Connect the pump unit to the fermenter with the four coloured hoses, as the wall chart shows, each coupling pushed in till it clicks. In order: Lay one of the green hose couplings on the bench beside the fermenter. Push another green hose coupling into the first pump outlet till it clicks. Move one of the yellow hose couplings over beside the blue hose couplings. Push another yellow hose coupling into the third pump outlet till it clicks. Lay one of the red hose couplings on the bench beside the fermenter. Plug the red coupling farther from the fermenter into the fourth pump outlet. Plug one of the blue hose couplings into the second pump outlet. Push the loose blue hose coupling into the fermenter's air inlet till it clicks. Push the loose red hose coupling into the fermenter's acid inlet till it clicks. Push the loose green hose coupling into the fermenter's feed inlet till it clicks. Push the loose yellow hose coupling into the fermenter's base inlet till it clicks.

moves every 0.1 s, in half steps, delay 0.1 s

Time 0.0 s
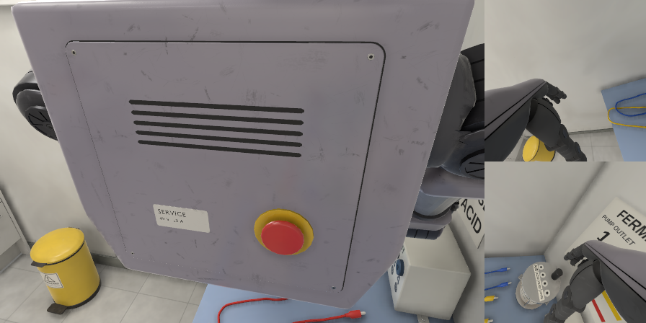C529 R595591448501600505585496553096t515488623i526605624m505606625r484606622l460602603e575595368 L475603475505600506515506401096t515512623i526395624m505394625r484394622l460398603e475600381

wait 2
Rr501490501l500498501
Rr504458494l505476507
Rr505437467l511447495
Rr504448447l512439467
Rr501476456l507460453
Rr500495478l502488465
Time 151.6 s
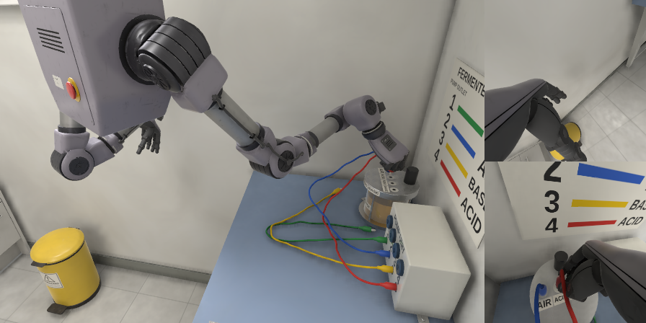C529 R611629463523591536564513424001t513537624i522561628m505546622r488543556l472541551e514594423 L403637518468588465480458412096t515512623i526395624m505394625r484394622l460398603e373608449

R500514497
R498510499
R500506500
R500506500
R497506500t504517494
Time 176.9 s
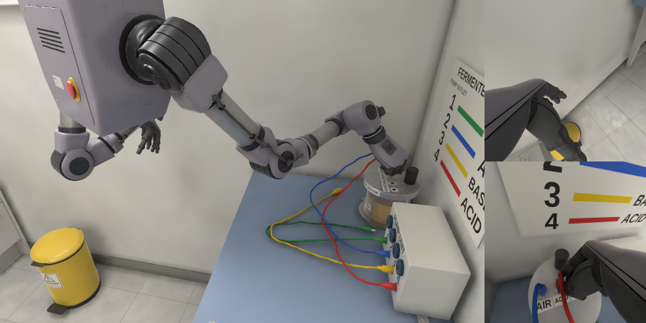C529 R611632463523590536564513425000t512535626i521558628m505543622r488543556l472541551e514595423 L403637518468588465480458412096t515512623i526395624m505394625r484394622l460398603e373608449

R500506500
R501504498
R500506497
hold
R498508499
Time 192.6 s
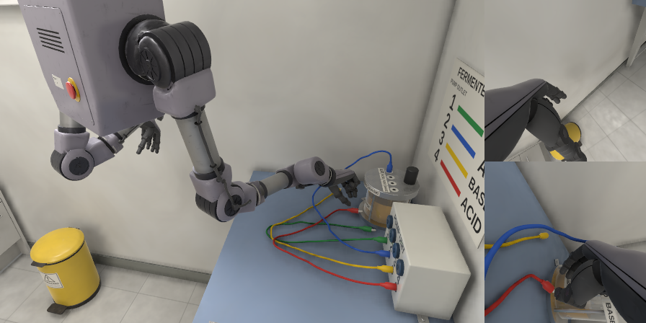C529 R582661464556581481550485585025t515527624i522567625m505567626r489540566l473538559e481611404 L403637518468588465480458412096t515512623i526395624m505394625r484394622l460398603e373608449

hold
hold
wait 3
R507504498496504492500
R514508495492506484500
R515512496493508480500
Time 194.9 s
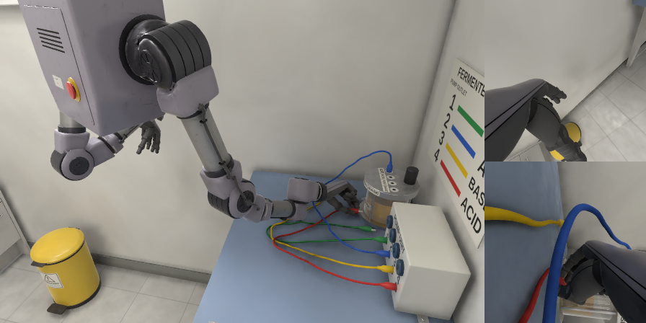C529 R586670463574560469551481584012t515530625i522560626m505556626r489540566l473538559e489610405 L403637518468588465480458412096t515512623i526395624m505394625r484394622l460398603e373608449

R498502499498500496500t502522492i499490496m500493495r500500497l500500497
R497500500498500496500t502523492i499489496m500491495
R499496502i499489496m500490495r500500497
R497490500t504519494i499488496r500500497l500500498
R485478504l500500498
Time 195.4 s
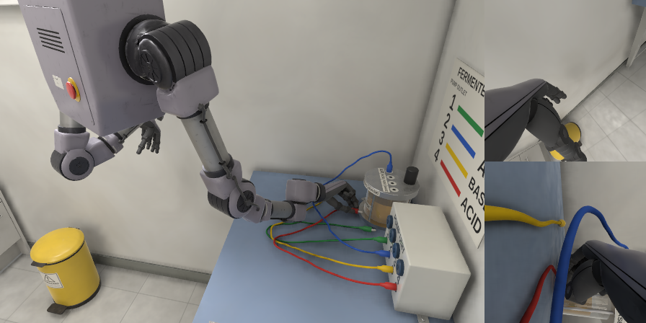C529 R585670463576557468550481584007t514536623i521559625m505556625r489540562l473538556e489610405 L403637518468588465480458412096t515512623i526395624m505394625r484394622l460398603e373608449

R470466508r500500497l500500498
R460460511t502512495i499492497m500495498l500501498
R461462509i499492497r500501497l500501498
R476476505t499492503i500503501m500504503r500500507l500500506
Rt499496503i500499501m500501503
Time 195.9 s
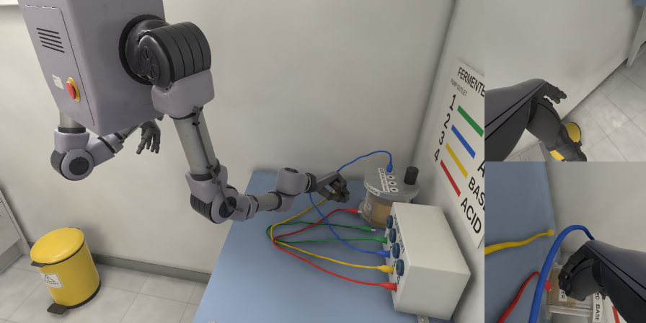C529 R577661465575558468550481584000t516544621i521553624m505549622r488541558l473539553e478612404 L403637518468588465480458412096t515512623i526395624m505394625r484394622l460398603e373608449

Rm500500502
Rt500498501i500500501m500502501
R503500500502500504500t500494500i501507500m500509500
R507498498505500511500t500491500i501510500m500513500
R515496496509502519500t500489500i501512500m500513500
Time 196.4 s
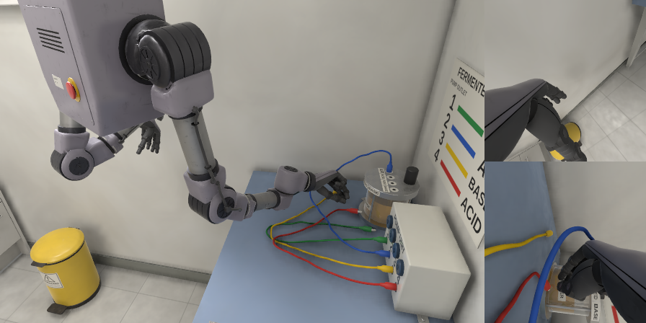C529 R577660465574559469551481584004t515537624i521557625m505556625r489540566l473538560e477612404 L403637518468588465480458412096t515512623i526395624m505394625r484394622l460398603e373608449

R521496495512504524500
R521498495513502527500t500495500
R519498494513502527500
R516498495512502521500
R511500498507502515500
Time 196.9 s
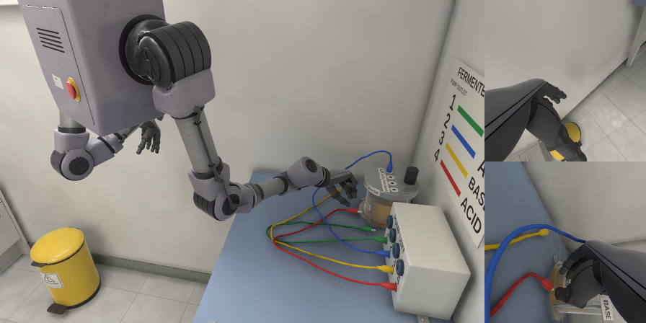C529 R582660464558577475556484581024t515527624i522567625m505566625r489540566l473538560e480611406 L403637518468588465480458412096t515512623i526395624m505394625r484394622l460398603e373608449

hold
R502498501500500503500
R500500500502500501500
R501500498
hold
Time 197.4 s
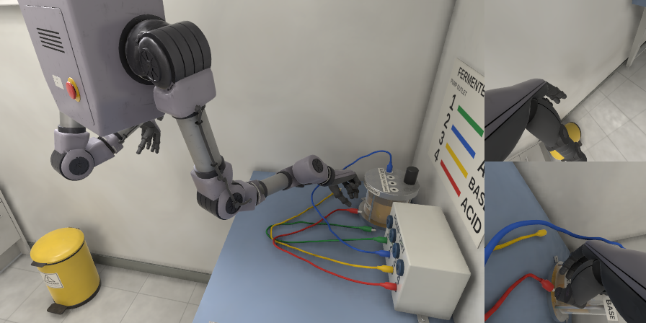C529 R583660464554581477557485581024t515527624i522567625m505566625r489540566l473538560e482611406 L403637518468588465480458412096t515512623i526395624m505394625r484394622l460398603e373608449

hold
hold
R510512497492504487500
R518526496488504476500
R511536498489502477500
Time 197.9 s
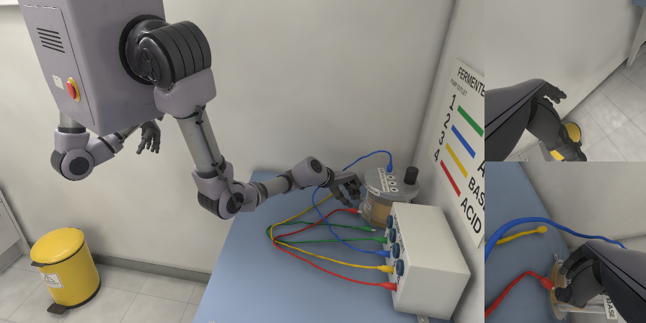C529 R585662463558576473558484580024t515527624i522567625m505566625r489540566l473538560e482611406 L403637518468588465480458412096t515512623i526395624m505394625r484394622l460398603e373608449

R500538500492500484500
R497534500494500491500
R499524502498498493500
R502514501499498494500
R500508500498500496500t500502500i500498500m500499500
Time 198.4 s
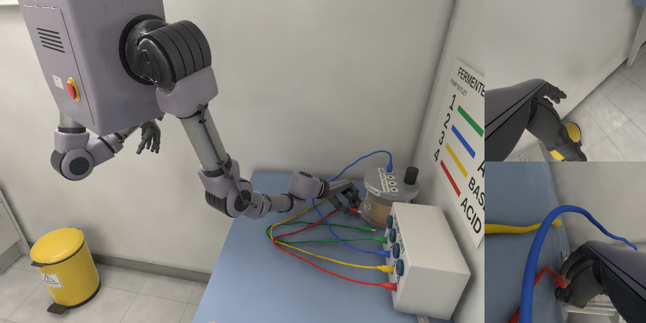C529 R585670463567567468556482581024t515527624i522567625m505566625r489540566l473538560e487610407 L403637518468588465480458412096t515512623i526395624m505394625r484394622l460398603e373608449

R499504502498500496500t500505500i499495500m500495500
R499502502498500496500
Rt500504500i499494500m500495500
R500500500498500496500t500504500i499494500m500495500
R500500500498500496500t500504500i499494500m500495500
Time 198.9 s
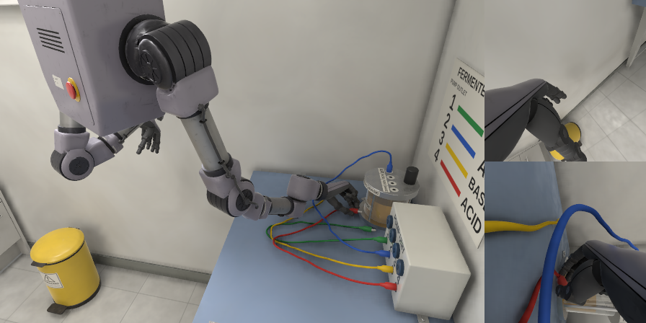C529 R585671463569564467555482581014t515531624i522561626m505561625r489540566l473538560e488610407 L403637518468588465480458412096t515512623i526395624m505394625r484394622l460398603e373608449

R500500500498500496500t500499500i500499500m500495500
R498502499t501508497i500495498m500497498r500500499l500500499
R497502500498500496500t502517494i499492496m500495496r500500497l500500497
Rt503524491i499489495m500493495
R499500502498500496500t502522492i499489496m500492496r500500497
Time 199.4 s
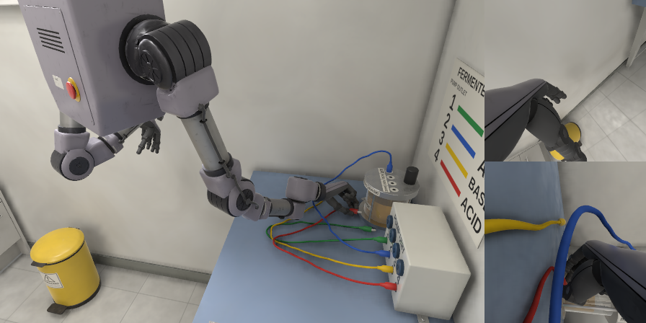C529 R585671463572561466555482582011t515533624i521559625m505558624r489540564l473538558e488610407 L403637518468588465480458412096t515512623i526395624m505394625r484394622l460398603e373608449

Rt502520493r500500497l500500498
Ri499488496l500500498
Rr500500497l500500498
Rt502516494i499489496m500493497r500501497l500500498
Rt502513496i499491497m500495498l500501498
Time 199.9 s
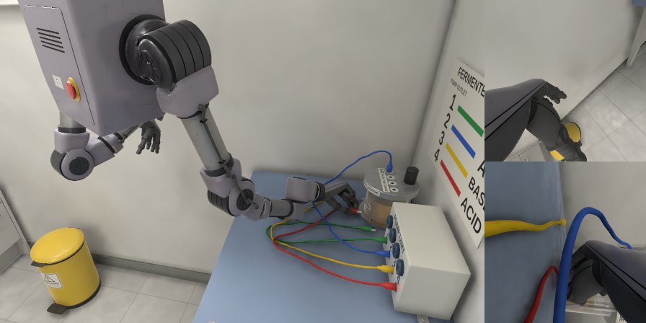C529 R585671463572560465554481582010t515534624i521559625m505558624r489540560l473538555e488610407 L403637518468588465480458412096t515512623i526395624m505394625r484394622l460398603e373608449

R500496500r500501497l500501498
R499492502r500501498l500501498
R494488501l500501498
R489482502
R480476503
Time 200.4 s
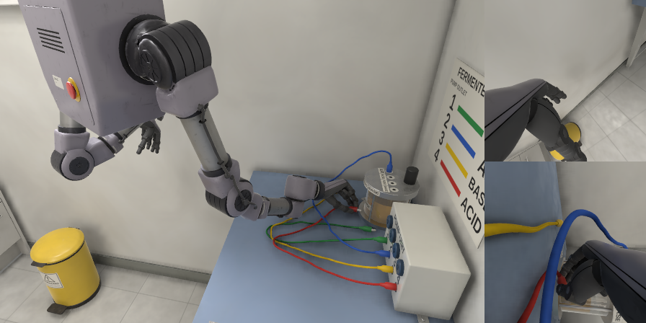C529 R584669463572560466554481582010t515533624i521559626m505558624r488542556l472540552e487610407 L403637518468588465480458412096t515512623i526395624m505394625r484394622l460398603e373608449

R475466507
R472458507
R475458507
R482462504
R486466505
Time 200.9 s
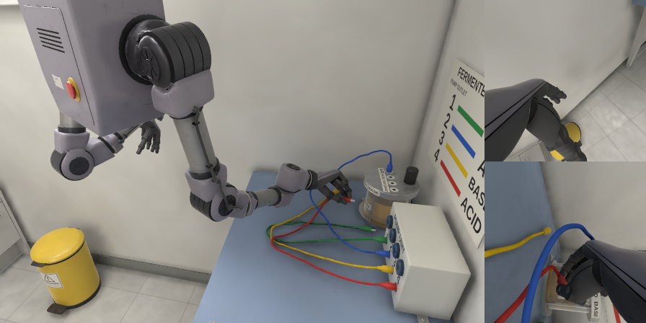C529 R578659465572560466554481582010t515533624i521559626m505558624r488542556l472540551e478612406 L403637518468588465480458412096t515512623i526395624m505394625r484394622l460398603e373608449

R493482502
R497494500
hold
hold
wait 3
R502488501506504502500
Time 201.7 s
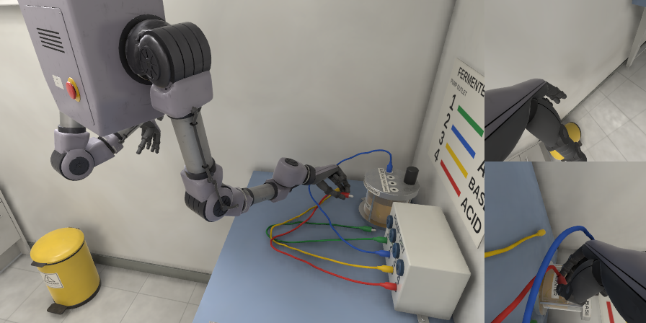C529 R577655465572560465554481582010t515533624i521559626m505558624r488542556l472540551e475612406 L403637518468588465480458412096t515512623i526395624m505394625r484394622l460398603e373608449

R503476500513508502500
R506466499525516503500
R507462498535524506500
R510458500540528507500
R510454500542530506500
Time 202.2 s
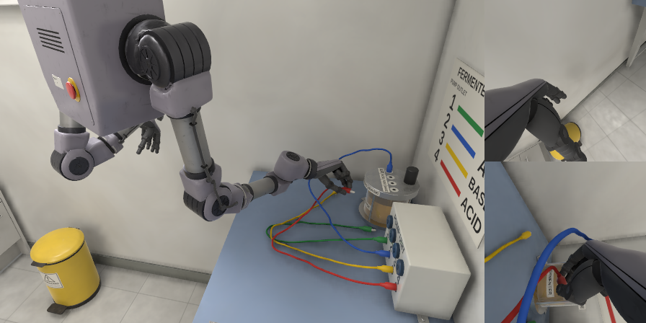C529 R577649465567568469564470571010t515533624i521559626m505558624r488542556l472540551e474612407 L403637518468588465480458412096t515512623i526395624m505394625r484394622l460398603e373608449

R508456499542528506500
R510458497541528508500
R512458497541530508500
R512458497542530506500t502516495m500494497r500501499l500501499
R515458496542530506500
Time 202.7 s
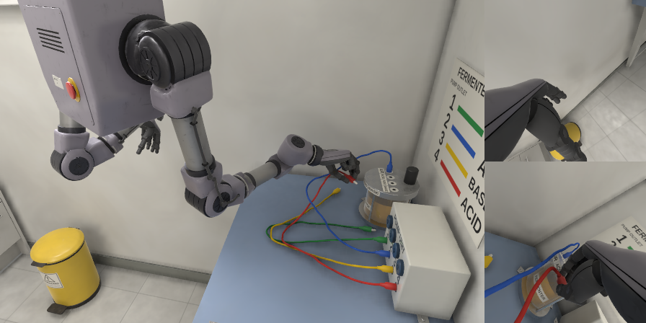C529 R580638465554582483581454535010t515533624i521559625m505558624r488542556l472540551e475611410 L403637518468588465480458412096t515512623i526395624m505394625r484394622l460398603e373608449

R519460494542528506500
R525464493541528508500t502514496m500494498
R528466493541530508500
R530470492542530506500t502516495
R534476490542528506500t502515495
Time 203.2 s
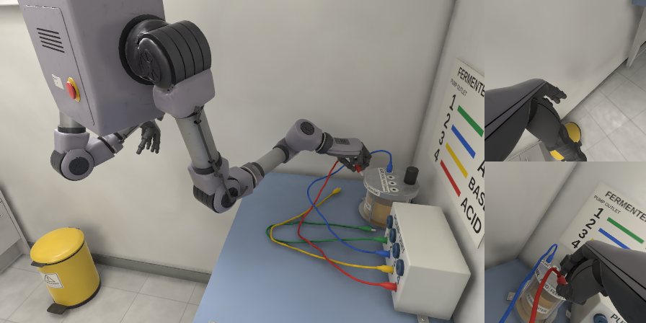C529 R585628464546589504588454492010t515533624i521559625m505558625r488543556l472541551e480610412 L403637518468588465480458412096t515512623i526395624m505394625r484394622l460398603e373608449

R538482488541528508500
R540484489541530508500
R539488491541530508500t502517495i499490497m500493497
R540490489542530506500t502515495i499491497m500494497
R540492489542528506500
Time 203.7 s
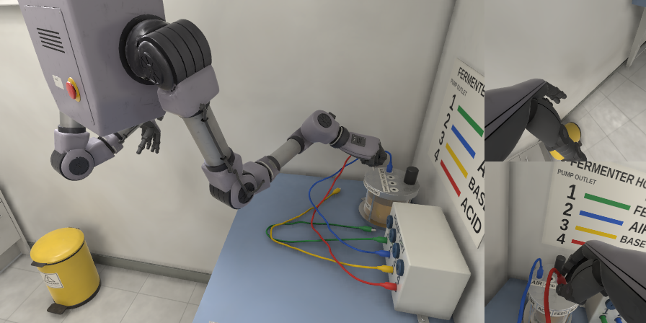C529 R595623463545585527583472453010t515533624i521559626m505558625r488543556l472541551e490608412 L403637518468588465480458412096t515512623i526395624m505394625r484394622l460398603e373608449

R538494488542528506500
R537496490540526507500
R533500492535524506500m500495498
R525506493524518505500
R515512496513510502500
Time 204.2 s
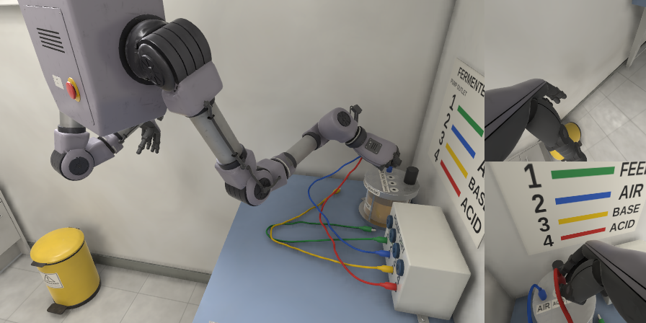C529 R606622461549574546569499427010t515533624i521559626m505558624r488543556l472541551e500605411 L403637518468588465480458412096t515512623i526395624m505394625r484394622l460398603e373608449

R507510498
hold
hold
hold
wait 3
R507508508496500512500
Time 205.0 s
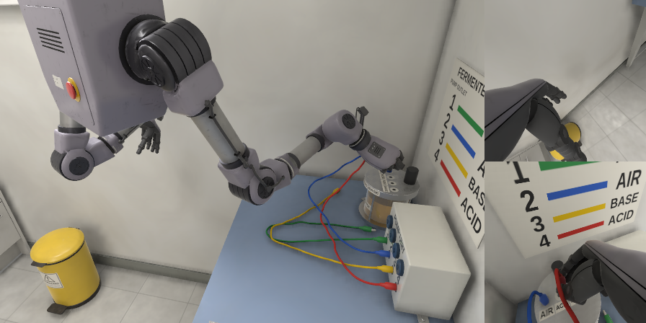C529 R608623460550572548566504425010t515533624i521559626m505558625r488543556l472541551e501605411 L403637518468588465480458412096t515512623i526395624m505394625r484394622l460398603e373608449

R515516513494500522500
R518518516495498516500t503516495
R515522511t503518494i499489496m500493497
R505526506499500502500
R502520504
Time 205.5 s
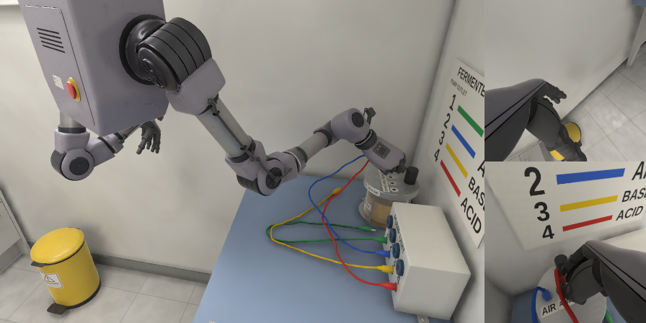C529 R611628463542578546566509425010t515534624i521559626m505558625r488543556l472541551e506602415 L403637518468588465480458412096t515512623i526395624m505394625r484394622l460398603e373608449

R502516501
R501514498
R498510499
R500506500
R500504500
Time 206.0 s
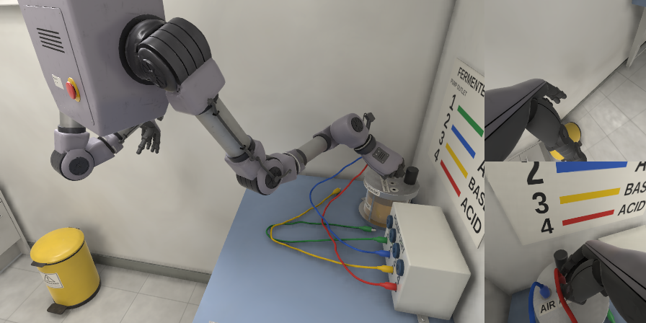C529 R611632463542578546565509425010t515534624i521559626m505558625r488543556l472541551e506601416 L403637518468588465480458412096t515512623i526395624m505394625r484394622l460398603e373608449

R500504500
hold
hold
R497506500
R496508499
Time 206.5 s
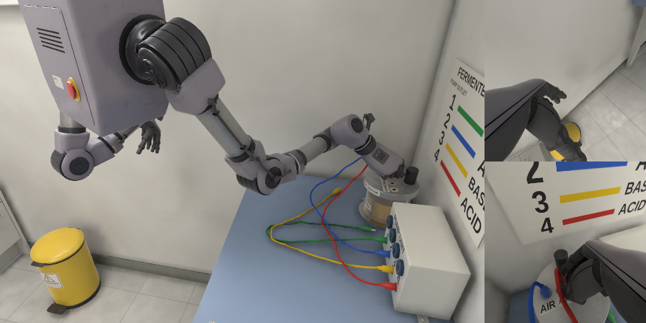C529 R611633463542578546565509425009t515534624i521559626m505558625r488543556l472541551e506602416 L403637518468588465480458412096t515512623i526395624m505394625r484394622l460398603e373608449

R496510499t503520493i499488496
R496510499m500492496
R497510500t503520492
Ri499487495
hold
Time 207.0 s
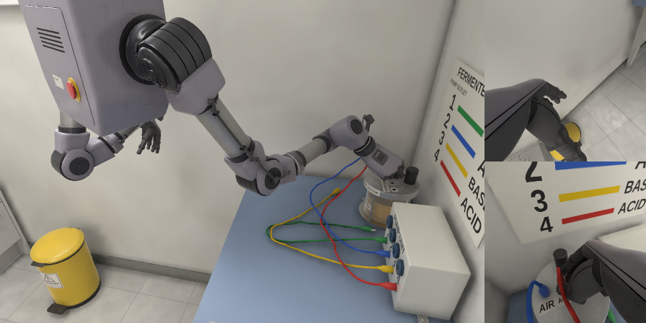C529 R611633463543578546565509425009t515535624i522559626m505558624r488543556l472541551e505602416 L404637518468588465480458412096t515512623i526395624m505394625r484394622l460398603e373608449

hold
R496514502t503525490i499484494m500489495
R496518502t503526490m500488495
R492522504t503527489
R491518506i499483494m500488494
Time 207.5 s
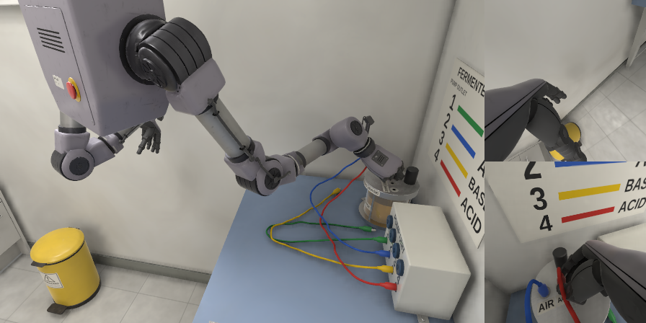C529 R611634463543578546565508425008t515535624i521559626m505558625r488543556l472541551e505602416 L404637518468588465480458412096t515512623i526395624m505394625r484394622l460398603e373608449

R492518504
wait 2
R496508502t504528487i498481492m500486493
R499502502
R499500502498500503500t503521492i499487495m500491495r500499502l500499502
R500498503495500504500t501506498i500497498m500500498r500497506l500499504
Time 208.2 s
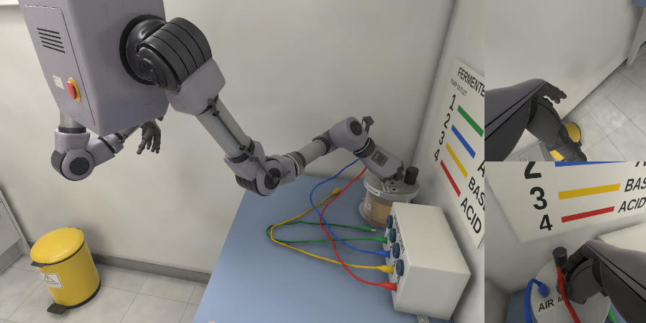C529 R611634463543578546565508425008t514536623i522559626m505558625r488543556l472541551e505602416 L404637518468588465480458412096t515512623i526395624m505394625r484394622l460398603e373608449

R500498503492500507500t501495501i500504499m500506500r500499507l501497506
R500496503491500509500t501493501i500505499m500507501r500500507l500499505
R504488505485500511500t501493501r500499506l500499504
R507480510479500515500m500502501l500499503
R511476513475500517500t500499500r500499502
